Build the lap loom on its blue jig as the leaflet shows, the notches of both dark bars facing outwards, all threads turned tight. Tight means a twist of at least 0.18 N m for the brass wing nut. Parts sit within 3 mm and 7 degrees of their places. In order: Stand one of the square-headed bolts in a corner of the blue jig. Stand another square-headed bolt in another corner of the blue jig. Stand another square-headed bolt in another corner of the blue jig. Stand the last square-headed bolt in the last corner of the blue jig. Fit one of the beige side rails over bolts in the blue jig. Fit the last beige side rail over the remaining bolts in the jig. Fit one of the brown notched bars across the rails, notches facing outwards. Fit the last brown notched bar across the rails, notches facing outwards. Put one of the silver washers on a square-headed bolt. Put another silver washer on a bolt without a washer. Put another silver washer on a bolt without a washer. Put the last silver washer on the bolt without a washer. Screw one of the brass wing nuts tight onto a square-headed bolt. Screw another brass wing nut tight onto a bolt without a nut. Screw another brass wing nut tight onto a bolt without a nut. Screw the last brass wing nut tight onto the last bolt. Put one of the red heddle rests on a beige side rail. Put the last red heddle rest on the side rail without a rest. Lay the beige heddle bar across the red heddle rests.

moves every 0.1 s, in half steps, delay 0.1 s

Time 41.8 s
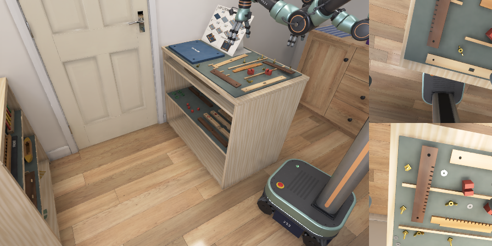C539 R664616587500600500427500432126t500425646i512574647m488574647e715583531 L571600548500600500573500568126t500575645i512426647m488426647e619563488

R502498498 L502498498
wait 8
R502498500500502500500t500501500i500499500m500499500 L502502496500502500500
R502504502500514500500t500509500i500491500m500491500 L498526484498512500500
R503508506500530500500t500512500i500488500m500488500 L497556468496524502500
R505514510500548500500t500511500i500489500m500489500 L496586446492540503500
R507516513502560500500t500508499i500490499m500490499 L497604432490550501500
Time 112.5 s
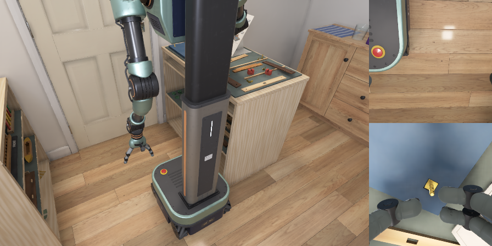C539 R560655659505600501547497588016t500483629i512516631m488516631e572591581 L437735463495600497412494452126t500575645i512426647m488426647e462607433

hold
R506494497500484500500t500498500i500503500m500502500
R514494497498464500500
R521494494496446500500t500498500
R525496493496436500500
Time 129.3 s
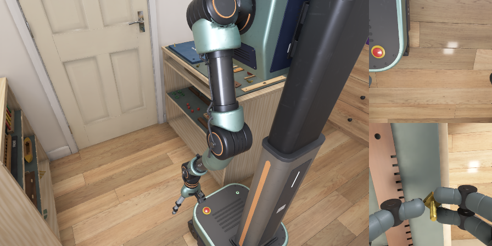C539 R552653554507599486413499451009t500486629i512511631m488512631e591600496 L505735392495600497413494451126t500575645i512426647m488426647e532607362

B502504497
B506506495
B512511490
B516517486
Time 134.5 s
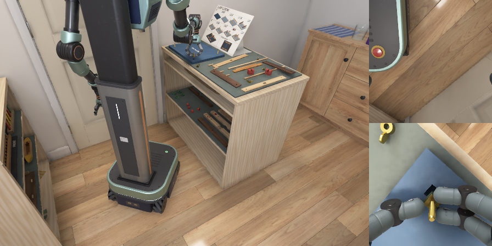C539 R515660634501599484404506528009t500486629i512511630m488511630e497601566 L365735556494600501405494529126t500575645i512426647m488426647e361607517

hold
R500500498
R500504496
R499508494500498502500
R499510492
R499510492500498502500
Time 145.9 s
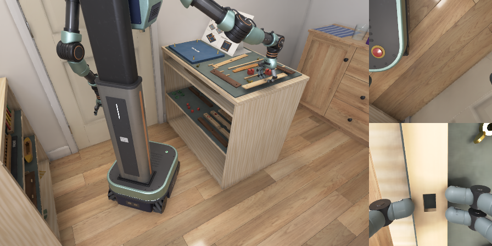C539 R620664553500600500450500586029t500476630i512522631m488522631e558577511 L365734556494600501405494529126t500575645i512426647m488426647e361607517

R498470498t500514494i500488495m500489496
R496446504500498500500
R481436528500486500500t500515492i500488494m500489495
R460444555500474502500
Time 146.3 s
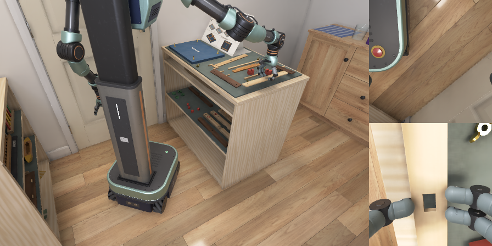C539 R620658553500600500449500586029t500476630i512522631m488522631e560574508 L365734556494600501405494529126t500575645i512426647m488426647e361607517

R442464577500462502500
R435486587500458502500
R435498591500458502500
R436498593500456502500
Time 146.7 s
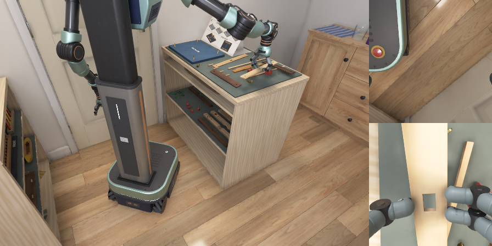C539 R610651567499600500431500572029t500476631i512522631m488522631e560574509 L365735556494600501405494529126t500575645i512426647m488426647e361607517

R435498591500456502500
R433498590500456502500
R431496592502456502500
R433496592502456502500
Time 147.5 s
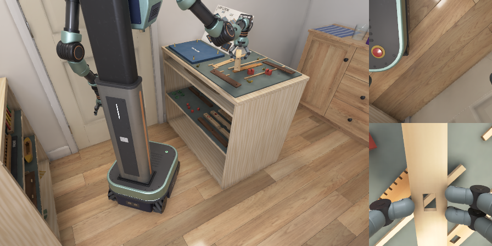C539 R584651605497600499402497518029t500476631i512522631m488522631e544592538 L365734556494600501405494529126t500575645i512426647m488426647e361607517

R435498587502458502500
R438498581502460502500
R447496570502464500500
R462496554502472500500
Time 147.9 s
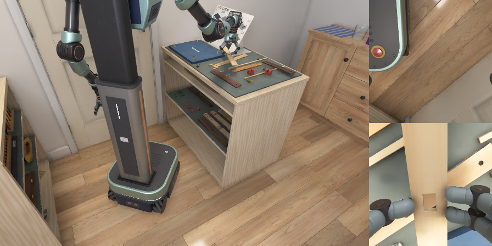C539 R572651623496600499401496488029t500476631i512522631m488522631e535592555 L365735556494600501405494529126t500575645i512426647m488426647e361607517

R477498531t500516491i500487494m500488495
hold
R500498498500500500500
hold
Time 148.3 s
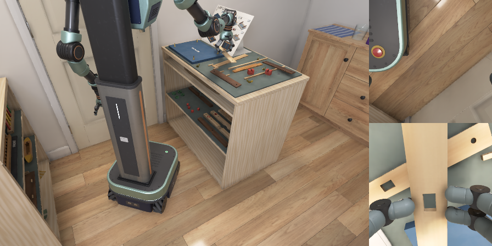C539 R566651631496600499403496476029t500476631i512522631m488522631e531590561 L365735556494600501405494529126t500575645i512426647m488426647e361607517

hold
B501500501
B507498510
B519495527
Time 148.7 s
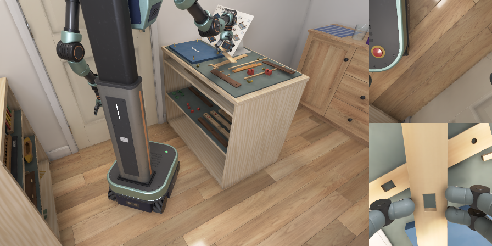C539 R567651631496600499403496475029t500476631i512522631m488522631e531590562 L365735556494600501405494529126t500575645i512426647m488426647e361607517

B532492545
R501504506 B543491559
B547491563
B546491563
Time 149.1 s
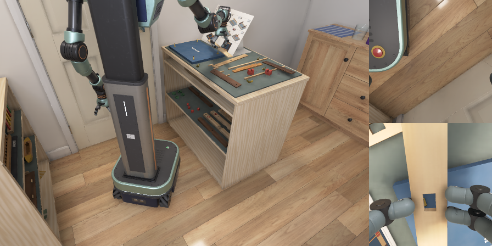C539 R558651655496600499406496465029t500476631i512522631m488522631e531590583 L366734558494600501402494518126t500575645i512426647m488426647e367607520

B538492554
B527494539
B513497519
hold
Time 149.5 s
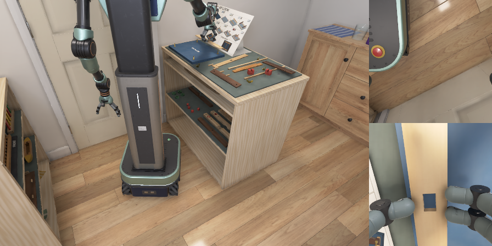C539 R543652690496600497413495451029t500476631i512522631m488522631e527591613 L368735565494600499400494503126t500575645i512426647m488426647e374607525

hold
hold
hold
hold
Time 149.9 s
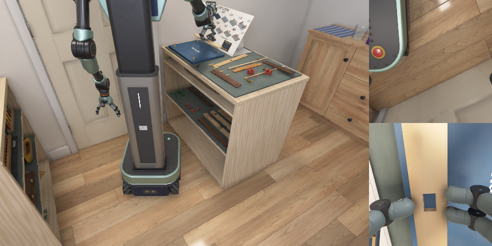C539 R542651690496600498413496450029t500476631i512522631m488522631e526591614 L368734563494600500400494502126t500575645i512426647m488426647e374607525

hold
hold
hold
hold
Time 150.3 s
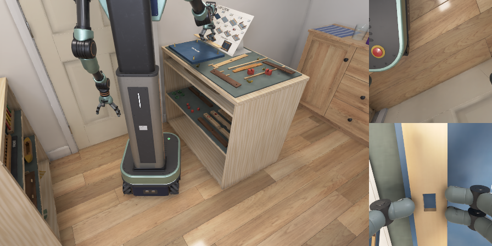C539 R541652691496600498413496450029t500476631i512522631m488522631e526590614 L368735564494600499400494502126t500575645i512426647m488426647e374607526

hold
R500510500
R502522500502500498500
R500526498
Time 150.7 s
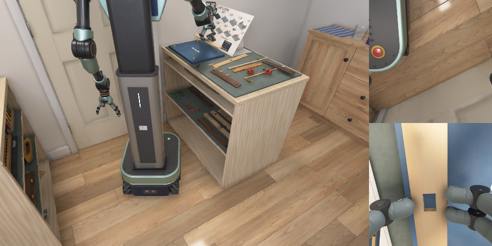C539 R542652691496600498413496450029t500476631i512522631m488522631e526590614 L368735564494600500400494502126t500575645i512426647m488426647e374607526

R500522498t500516489m500489495
R500512498
hold
hold
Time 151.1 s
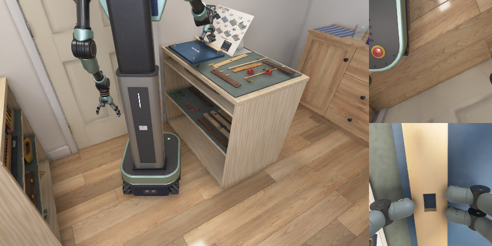C539 R542657691497600499413497450029t500476630i512522631m488522631e525591615 L368735564494600500400494502126t500575645i512426647m488426647e374607526

hold
R498500498
R498504498
R498506500
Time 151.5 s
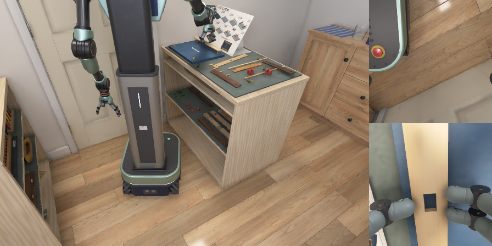C539 R542657691497600499413497450029t500476630i512522632m488522631e525591615 L368735564494600500400494502126t500575645i512426647m488426647e374607526

R500506500
R500508498
R500508496
R500508498
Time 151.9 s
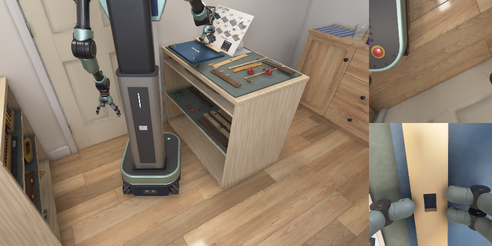C539 R542659691497600499413497450029t500476630i512522632m488522631e525590615 L368735564494600500400494502126t500575645i512426647m488426647e374607526

R500508498
R498508498
R498508498
R500508498
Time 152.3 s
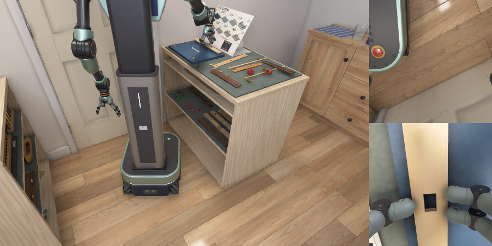C539 R542661691497600499413497450029t500476630i512522632m488522631e525590615 L368735564494600500400494502126t500575645i512426647m488426647e374607526

R500508498
R500508498
R500508498
R500504498
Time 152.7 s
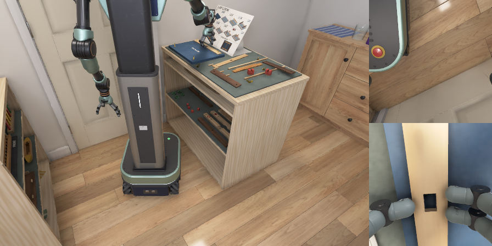C539 R542664691497600499413497450029t500476630i512522632m488522631e524590616 L368735564494600500400494502126t500575645i512426647m488426647e374607526

Rt500515491m500488495
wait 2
Rt500508496i500493497m500494498
Rt500501500i500499500m500499500
Rt500498500i500501500m500502500
Rt500497500i500503500m500503500
R500502498t500496500i500505500m500505500
hold
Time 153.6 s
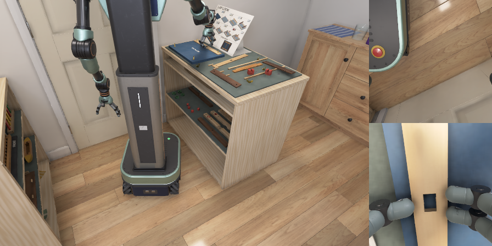C539 R542664691497600499413497450031t500475630i512523631m488523631e524589616 L368735564494600500400494502126t500575645i512426647m488426647e374607526

hold
hold
R500492498t500501500i500500499m500499499
R500484498i500499499
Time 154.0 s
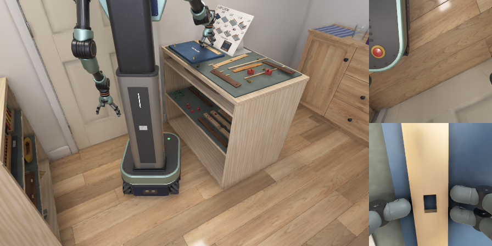C539 R542665691497600499413497450038t500472630i512527632m488527631e524589616 L368735564494600500400494502126t500575645i512426647m488426647e374607526

R500474498
R498464498
R498462496
R500468498
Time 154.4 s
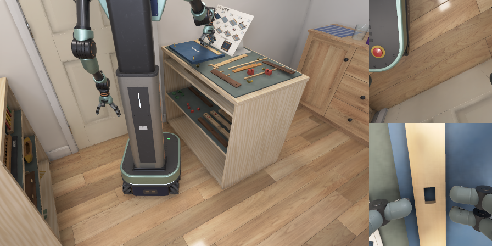C539 R542659691497600499413497450036t500473630i512526631m488526631e525590615 L368735564494600500400494502126t500575645i512426647m488426647e374607526

R500480498
hold
hold
hold
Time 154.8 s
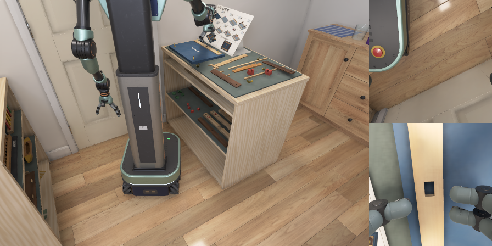C539 R542656691497600499413497450036t500473630i512526631m488526631e525591615 L368735564494600500400494502126t500575645i512426647m488426647e374607526

hold
R500490498t500495500i500504500m500504500
R500486498i500505500m500505500
R500488498
hold
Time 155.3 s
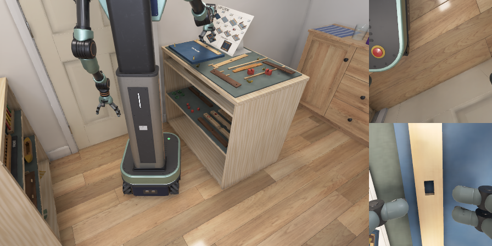C539 R542655691497600499413497450043t500469630i512530631m488530631e526591614 L368735564494600500400494502126t500575645i512426647m488426647e374607526

hold
hold
R498494498 L500494498
R498480498e500482500 L500482498e500482500
R500462498e500464500 L500464498e500466502
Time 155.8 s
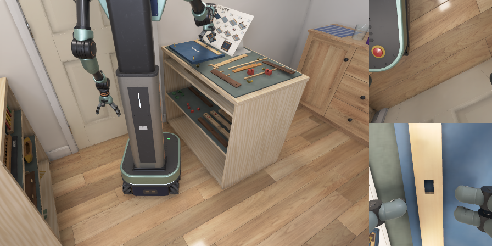C539 R542654691497600499413497450046t500468630i512531631m488531631e526591614 L368734564494600500400494502126t500575645i512426647m488426647e374607525

R500448498e500452500 L498450500e500452500
R500444498e500454500 L500446500e499452494
R500448498e500456500 L500450500e499454494
R500456498e500456500 L500458500e500458502
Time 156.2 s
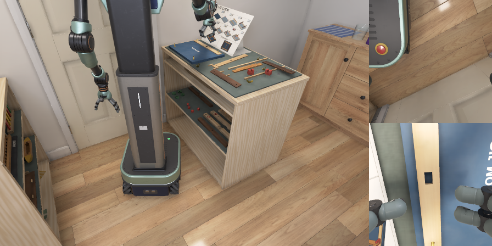C539 R542644691497600499413497450046t500468630i512531631m488531631e526583614 L368724564494600500400494502126t500575645i512426647m488426647e374598524

R498472498e498460502 L500474500e501468514
hold
hold
hold
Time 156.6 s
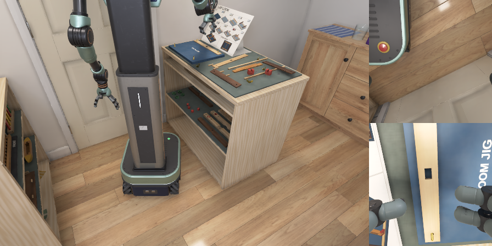C539 R542640691497600499413497450046t500468630i512531631m488531631e526575614 L368720564494600500400494502126t500575645i512426647m488426647e374592526

R500496498
hold
R509500487500508500500
R523506467500524500500
R540512443500540498500
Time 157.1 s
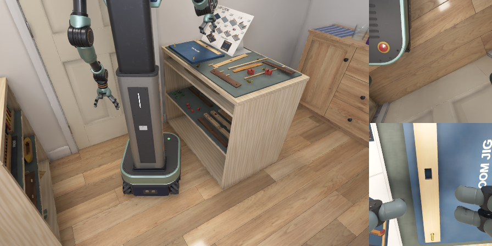C539 R542640691497600499413497452046t500468630i512531631m488531631e526576614 L368720564494600500400494502126t500575645i512426647m488426647e374592526

R554518424500554498500
R561520413500562498500
R563522411500564498500
R563522413498566498500
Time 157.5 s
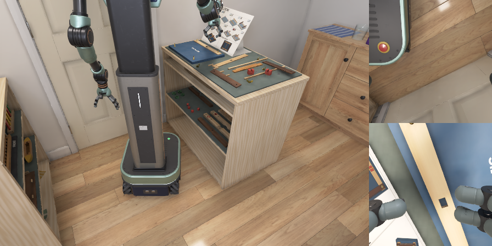C539 R552643677498600500401498484046t500468630i512531631m488531631e536581600 L368720564494600500400494502126t500575645i512426647m488426647e374592526

R565522413498566498500
R563520413500566498500
R563520413500566498500
R561520413500564500500
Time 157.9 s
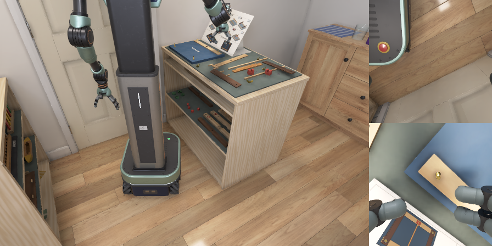C539 R565648659499600499405500530046t500468630i512531631m488531631e548580583 L368720564494600500400494502126t500575645i512426647m488426647e374592526

R560520417502562500500
R552518426502556498500
R542514439500546498500
R528508459500530500500
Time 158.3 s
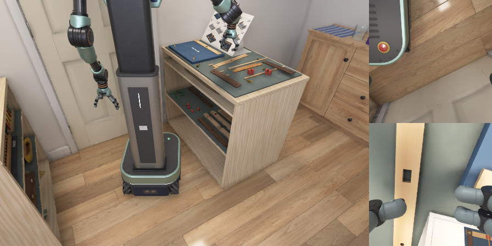C539 R578653642500600500427500568046t500468630i512531631m488531631e559573568 L368720564494600500400494502126t500575645i512426647m488426647e374592526

R514504478500516500500
hold
hold
hold
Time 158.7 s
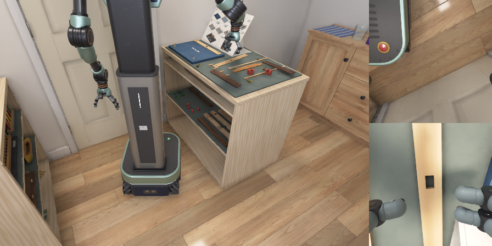C539 R582654637500600500437500578046t500468630i512531631m488531631e562570564 L368720564494600500400494502126t500575645i512426647m488426647e374592526

hold
hold
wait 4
R498518498
R500540496
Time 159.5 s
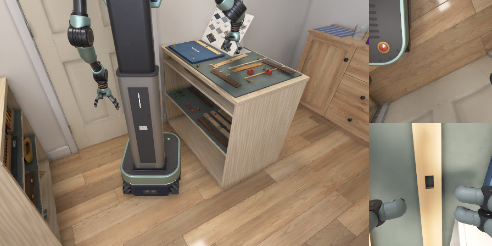C539 R582654637500600500437500578046t500468630i512531631m488531631e562570564 L368720564494600500400494502126t500575645i512426647m488426647e374592526

R500554496
R500554498500502500500
R498546498
R498536500
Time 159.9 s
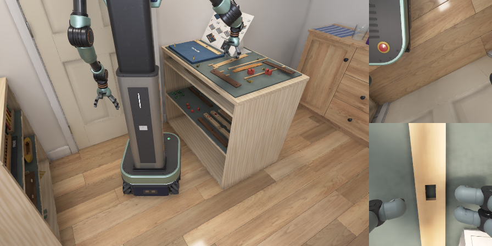C539 R582664637500600500437500578046t500468630i512531631m488531631e556576567 L368720564494600500400494502126t500575645i512426647m488426647e374592526

R498518500
hold
hold
R500498498t500503500i500496500m500496500
Ri500495500m500495500
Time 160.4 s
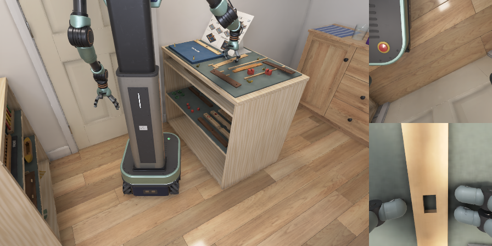C539 R582669637500600500438500578046t500468630i512531631m488531631e553578570 L368720564494600500400494502126t500575645i512426647m488426647e374592526

R500500498t500505500i500495500m500495500
Rt500506500i500495500m500495500
Ri500495500m500495500
Ri500495500m500495500
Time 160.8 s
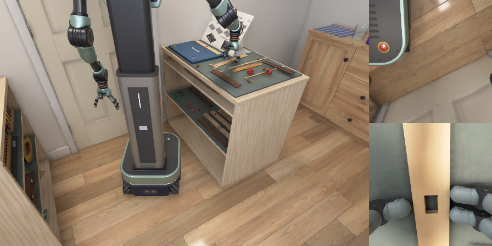C539 R582670637500600500438500578036t500473630i512526631m488526631e553579570 L368720564494600500400494502126t500575645i512426647m488426647e374592526

R498500498t500498500i500499500m500499500
R500500498t500503497i500496498m500496498
Rt500509495i500492496m500492496
Rt500513493i500490495m500490495
R498492500t500512495
